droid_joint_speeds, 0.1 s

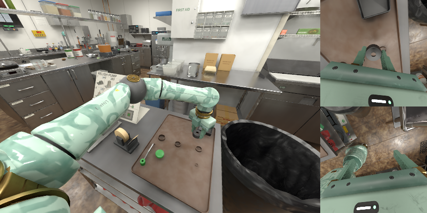R joints 19 137 -10 110 163 -93 35, 355 -446 297, 0 0 -100, 0 -100 0, 110. L joints 106 14 -108 70 128 -91 54, 581 80 78, 2 0 -100, -44 -90 -1, 42. Torso joints 291. Base. Head 31 34. Camera 161 46 496, 71 43 -56, 52 -85 0

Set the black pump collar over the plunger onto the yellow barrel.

[-0.01, 0.00, 0.00, -0.01, 0.00, 0.00, 0.00, 0.00, 0.48, 0.49, -0.23, 0.73, 0.21, 0.03, 0.76, 0.65, -0.001, 0.000, 0.000, 0.00, 0.00, 0.00]
